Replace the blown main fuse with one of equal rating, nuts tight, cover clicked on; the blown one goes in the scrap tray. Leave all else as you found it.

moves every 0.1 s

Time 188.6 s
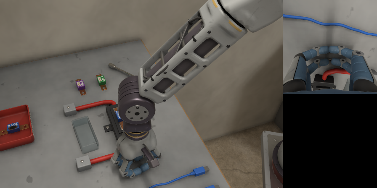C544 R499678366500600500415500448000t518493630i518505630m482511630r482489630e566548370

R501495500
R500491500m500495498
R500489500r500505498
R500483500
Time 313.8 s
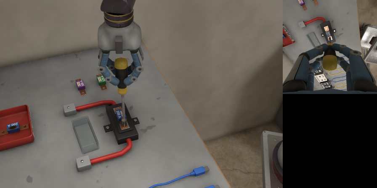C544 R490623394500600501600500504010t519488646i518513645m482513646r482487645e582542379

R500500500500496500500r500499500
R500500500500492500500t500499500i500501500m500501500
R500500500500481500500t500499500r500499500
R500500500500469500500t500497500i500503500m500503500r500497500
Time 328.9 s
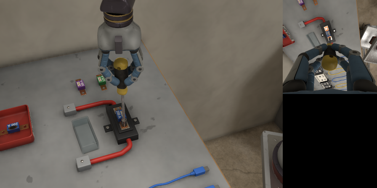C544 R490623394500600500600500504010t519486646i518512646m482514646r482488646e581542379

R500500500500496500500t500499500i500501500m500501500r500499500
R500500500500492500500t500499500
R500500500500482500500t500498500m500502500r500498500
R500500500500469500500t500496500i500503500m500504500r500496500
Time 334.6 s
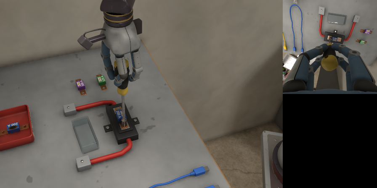C544 R490622394501600500456500590009t519488646i518513647m482512646r482486647e581542379

R500500500500561501500
R500500500500561501500i500498499m500501500
R500500500500562500500
R500500500499562500500
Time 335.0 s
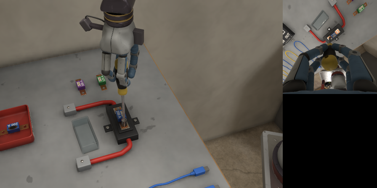C544 R490622394500600501532499595009t519488646i518513647m482513646r482486647e582542379

R500500500500562500500
R500500500500562500500
R500500500500560500500
R500500500500549500500
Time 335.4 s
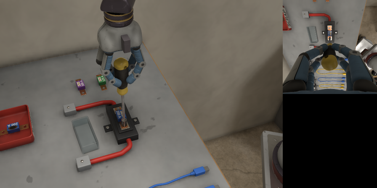C544 R490622394500600500596500527009t519488646i518513646m482513646r482486647e582542379

R500500500500534500500
R500500500500518500500
R500500500500507500500
hold
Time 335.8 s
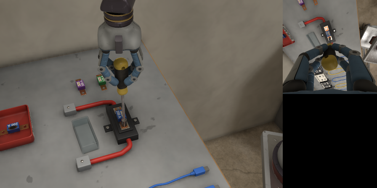C544 R490622394500600500600500503009t519488646i518513646m482513646r482486647e582542379

hold
R500500500500499500500t500499501i500499500
R500500500500498500500t500497501i500501500m500502500r500499500
R500500500500496500500t500494501i500505500m500506501r500496500
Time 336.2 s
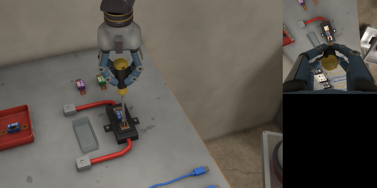C544 R490622394500600500600500505012t519486647i518514647m482514646r482485647e581542379

R500500500500492500500t500492500i500508500m500508500r500494500
R500500500500482500500i500508500r500494500
R500500500500469500500i500505500m500504500
R500500500500456500500i500502500
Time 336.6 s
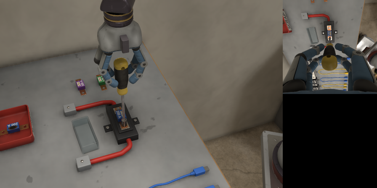C544 R490622394500600500595500530026t519479647i518521647m482521646r482479647e581542379

R500500500500448500500
R500500500500444500500
R500500500500442500500
R500500500500442500500
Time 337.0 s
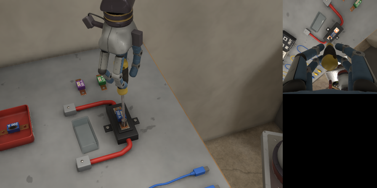C544 R490622394500600500536500593027t519479646i518522647m482521647r482478647e581542379

R500500500500442500500
R500500500500442500500
R500500500500442500500
R500500500500442500500
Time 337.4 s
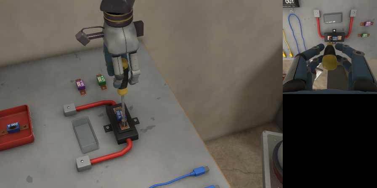C544 R490622394500600500455500589027t519479646i518522647m482521647r482478647e581542379

R500500500500442500500
R500500500500442500500
R500500500500442500500
R500500500500442500500
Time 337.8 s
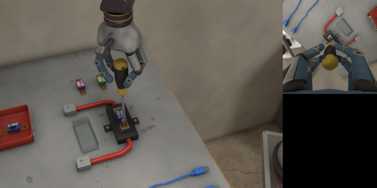C544 R490622394500600500403500526027t519479646i518522647m482521647r482478647e581542379

R500500500500442500500
R500500500500442500500
R500500500500444500500
R500500500500454500500
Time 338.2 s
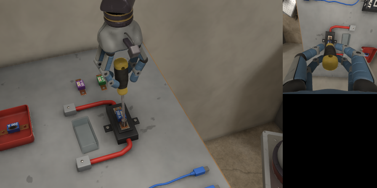C544 R490622394500600500415500448027t519479646i518522647m482521647r482478647e581542379

R500500500501466500500
R500500500500481500500
hold
hold
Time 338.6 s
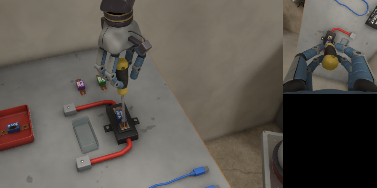C544 R490622394500600500429500429027t519479646i518522647m482521647r482478647e581542379

hold
Rt500503500i500496500m500497500r500504500
R500500500500502500500t500505500i500495500m500495500r500505500
R500500500500504500500i500495500r500505500
R500500500500508500500t500505500i500495500m500495500r500505500
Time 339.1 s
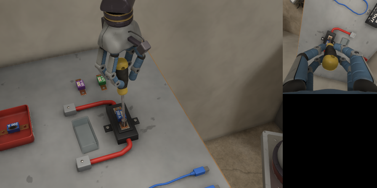C544 R490622394500600500426500432018t519483646i518517647m482517647r482483647e581542379

R500500500500519500500t500504499i500494498m500494498r500506498
R500500500500531500500t500512495i500482492m500482492r500519492
R500500500500543500500t500501499i500498499m500498499r500503499
R500500500500552500500t500509496i500490496m500488495r500510496
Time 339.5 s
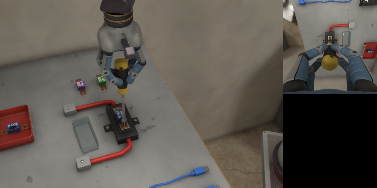C544 R490623394500600500403500476008t519487645i518511645m482513645r482490645e581542379

R500500500500557500500t499517492i500480490m500478489r500520490
R500500500500558500500t499520491i500476487m500473486r500524487
R500499500500558500500t499517492i500479489m500476488r500521489
R500499500500558500500t499513494i500483492m500480491r500516492
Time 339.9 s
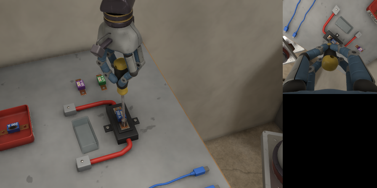C544 R490623394501600500412500547003t519489645i518508644m482511645r482493644e581542379

R500499500500558501500t499510496i500488495m500485494r500511495
R500499500500558501500t499507497i500492497m500489496r500508497
R500500500500558500500t499505498i500494498m500492497r500504498
R500500500500559500500t499503499i500497499m500494498r500502499
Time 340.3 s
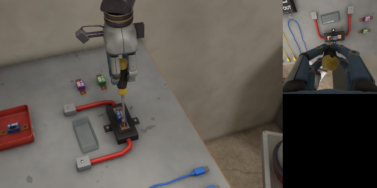C544 R490623394500600500486500599005t519488646i518509645m482512645r482491645e582542379

R500500500500559500500t499502499i500499500m500497499r501500500
R500500500500558500500t499501500i500501501m500498500r500499501
R500500500500558500500i500502501m500499500r500499501
R500500500500558500500t500501500i500502501m500499500r500498501
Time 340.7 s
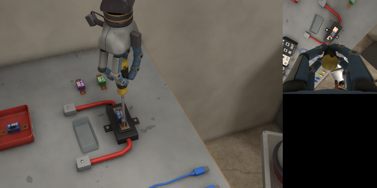C544 R490622394500600501565499576007t519487646i518510645m482513646r482490645e581542379

R500500500500558500500t500501500i500503501m501500500
R500501500500556500500r500497501
R500501500500546501500t499500500m500501500
R500501500500534501500
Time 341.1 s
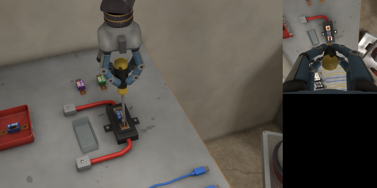C544 R490622394500600501599500514009t519486647i518512646m482514646r482488646e582542379

R500500500500519500500
hold
Ri500502500
hold
hold
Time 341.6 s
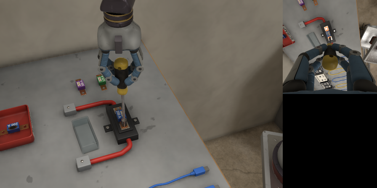C544 R490622394500600501600500503011t518486647i518513646m482515646r482488646e582542379

Rt500487500i500508500m500508500r500492500
Rt500487499i500507499m500507499r500493499
Rt500488498i500508499m500507499r500493499
Rt500497500i500506501m500505500r500492500
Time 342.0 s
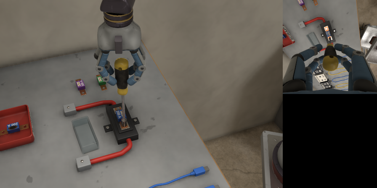C544 R490622394500600501600500503032t518472645i518521645m482522645r482481645e582542379

Rt500502501i500504501m500502501r500495501
Rt500504501i500501501
Rt500504501r500500501
Rt500502500
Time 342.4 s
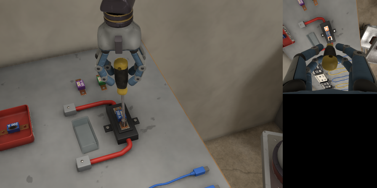C544 R490622394500600501600500503030t518477647i518523646m482523646r482477647e582542379

hold
hold
R500500500500493500500
R500500500500485500500
R500500500500476500500
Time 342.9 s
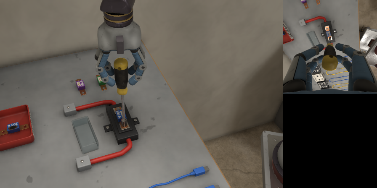C544 R490622394500600501599500513030t518477647i518523646m482523646r482477647e582542379

R500500500500468500500
R500500500500457500500
R500500500500449500500
R500500500500446500500
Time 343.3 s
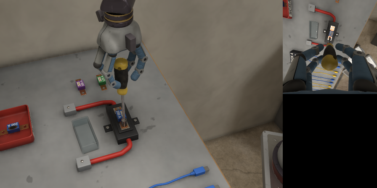C544 R490622394500600500575500566030t518477647i518523646m482523646r482477647e582542379

R500500500500445500500
R500500500500445500500
R500500500500445500500
R500500500500445500500
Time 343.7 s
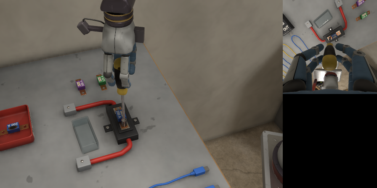C544 R490622394500600500505500600030t518477647i518523646m482523646r482477647e582542379

R500500500501444500500
R500500500501444500500
R500500500500445500500
R500500500500445500500
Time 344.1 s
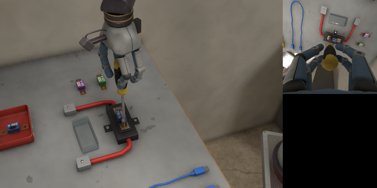C544 R490623394500600500432500573030t518477647i518523646m482523646r482477647e582542379

R500500500500445500500
R500500500500445500500
R500500500500445499500
R500500500501445500500
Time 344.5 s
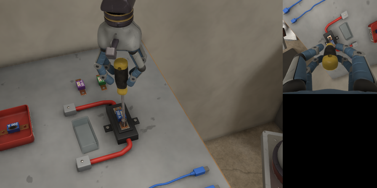C544 R490622394500600500400500502030t518477647i518523646m482523646r482477647e582542379

R500500500501445500500
R501500500500445500500
R500500500500444500500
R500500500500444500500
